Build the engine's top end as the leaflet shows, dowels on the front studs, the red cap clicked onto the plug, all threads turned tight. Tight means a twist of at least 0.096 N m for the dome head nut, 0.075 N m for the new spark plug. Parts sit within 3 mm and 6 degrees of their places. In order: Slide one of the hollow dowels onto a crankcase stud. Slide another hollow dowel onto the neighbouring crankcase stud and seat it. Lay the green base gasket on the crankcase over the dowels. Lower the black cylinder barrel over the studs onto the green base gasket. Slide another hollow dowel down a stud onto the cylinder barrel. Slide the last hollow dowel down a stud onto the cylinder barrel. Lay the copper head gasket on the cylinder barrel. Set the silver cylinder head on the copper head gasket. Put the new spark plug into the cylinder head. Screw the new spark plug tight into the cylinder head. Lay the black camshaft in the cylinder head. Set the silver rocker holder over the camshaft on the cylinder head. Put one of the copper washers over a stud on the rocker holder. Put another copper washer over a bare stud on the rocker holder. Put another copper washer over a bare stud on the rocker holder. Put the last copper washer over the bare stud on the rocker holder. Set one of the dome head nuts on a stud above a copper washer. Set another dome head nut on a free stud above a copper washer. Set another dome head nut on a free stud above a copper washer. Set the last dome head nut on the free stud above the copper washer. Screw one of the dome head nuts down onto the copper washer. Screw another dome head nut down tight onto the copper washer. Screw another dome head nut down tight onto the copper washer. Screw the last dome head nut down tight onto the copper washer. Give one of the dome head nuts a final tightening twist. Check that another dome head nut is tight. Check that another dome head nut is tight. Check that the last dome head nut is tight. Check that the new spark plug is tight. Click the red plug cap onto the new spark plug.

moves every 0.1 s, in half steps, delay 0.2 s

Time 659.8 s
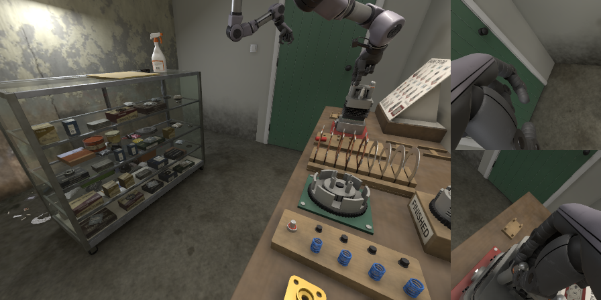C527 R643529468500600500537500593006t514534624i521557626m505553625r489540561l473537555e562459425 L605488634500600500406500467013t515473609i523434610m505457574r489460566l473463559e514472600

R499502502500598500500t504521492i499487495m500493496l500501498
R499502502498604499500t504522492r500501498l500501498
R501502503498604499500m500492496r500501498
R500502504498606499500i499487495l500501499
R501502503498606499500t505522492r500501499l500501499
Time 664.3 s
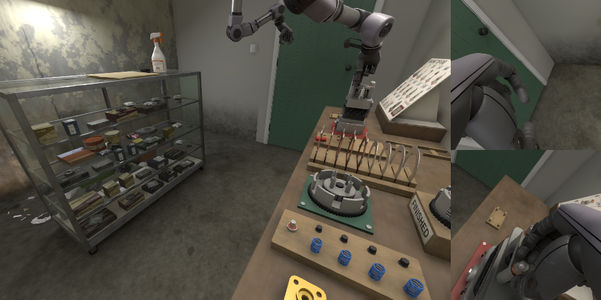C527 R643529468500600499538501592024t514527624i522567625m505567625r489540566l473538559e561459425 L606488634500600500406500467013t515473609i523434610m505457574r489460566l473463559e514472599

R498500499504432502500
R499498502503474503500
hold
hold
R500500500500500500500t501501500i500499500m500499500
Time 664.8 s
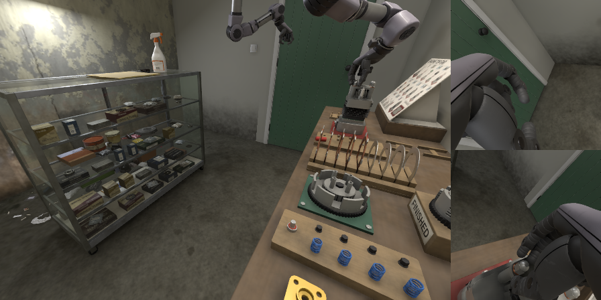C527 R643529467500600500487500599024t514527624i522567625m505567625r489540566l473538559e573461430 L605488634500600500406500467013t515473609i523434610m505457574r489460566l473463559e514472599

Rt501504500i500495500m500496500
R500500500
Rt500504500i500495500m500496500
Rt500503500i500495500m500496500
Rt500503500i500495500m500496500
Rt500503500i500495500m500496500
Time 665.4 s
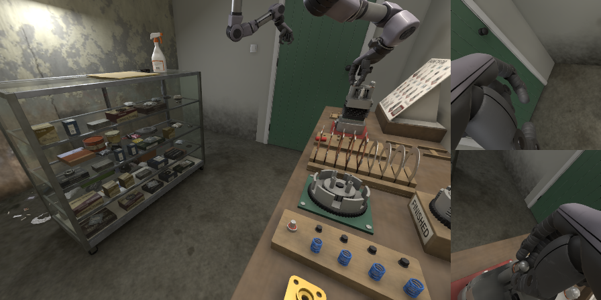C527 R643529467500600500487500599016t515531624i522562625m505563625r489540566l473538559e573461430 L605488634500600500406500467013t515473609i523434610m505457574r489460566l473463559e514472600

Rt500504500i500500499m500496500
Rt500499500m500496500
Rm500495500
Rt500508498i500495499m500498499
Rt502521493i499489497m500493496r500500497l500500498
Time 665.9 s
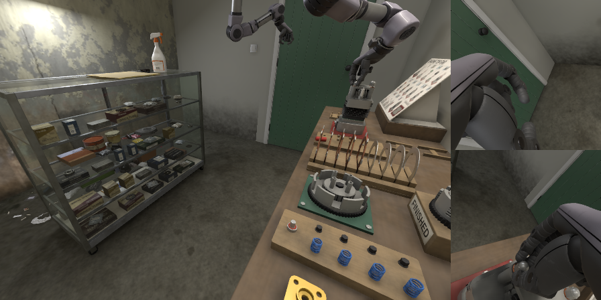C527 R643529467500600500487500599010t515533625i522560625m505557625r489540566l473538559e573461430 L605488634500600500406500467013t515473609i523434610m505457574r489460566l473463559e514472600

Rm500493495
Rt503521492i499488496m500491495r500500497l500500497
Rt503522490i499487495m500490494r500500497
Rt503525489i499486494m500489494l500500498
Rt503526488i499485494m500488494r500500497l500500498
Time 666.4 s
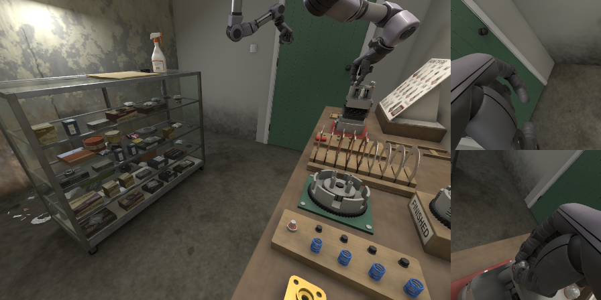C527 R643529467500600500487500599004t515537624i521557625m505555624r489540562l473538556e573461430 L605488634500600500406500467013t515473609i523434610m505457574r489460566l473463559e514472600

Rt504528487i499484493r500500497l500500498
R499500502500508500500i499483493l500501498
R499500502500516500500t504530486m500487493r500501497l500501498
R499500502500520500500t505533483i498481492m500486492l500501498
R499502502500520500500t506535481i498479491m500485491l500501498
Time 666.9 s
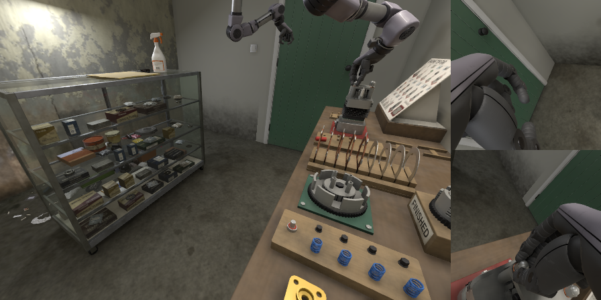C527 R643529467500600501491499600005t515536624i521558625m505554624r489540558l473538553e572461429 L605488634500600500406500467013t515473609i523434610m505457574r489460566l473463559e514472600

R499502502500520500500t506537480i498479490m500484490r500501499
R499500502500522500500l500501499
R499500502499522502500r500502499
R502500501499520502500
R502500501500520500500
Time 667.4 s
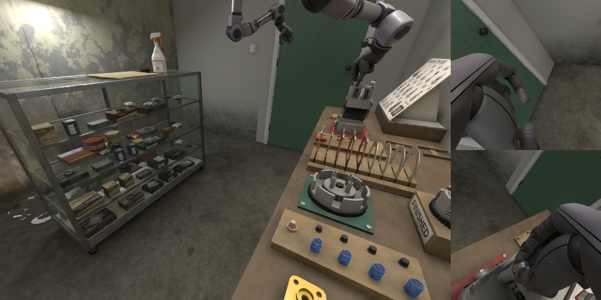C527 R643529467500600501510499599005t514536624i521558625m505555624r488542556l472540551e568459426 L605488634500600500406500467013t515473609i523434610m505457574r489460566l473463559e514472600

R502500501498522499500
R502500501498522499500t508535481i498480491m500485491
R502500501500522500500t508528487i499484493m500488494
R499500502500520500500t508529487
R499500502500520500500t508527489m500490495
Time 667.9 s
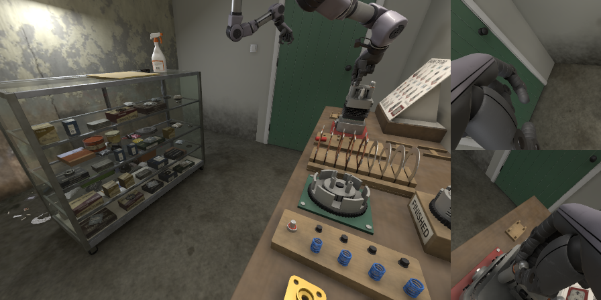C527 R643529467500600500530500595004t513537624i521557625m505554624r488543555l472540551e564459425 L605488634500600500406500467013t515473609i523434610m505457574r489460566l473463559e514472600

R499500502500520500500t508529487m500490494
R499502502500520500500t508532484i498481492m500488493
R499502502500520500500t508536481i498479491m500486492
R499500502500522500500t509537480i498479490
R499500502500522500500i498478490
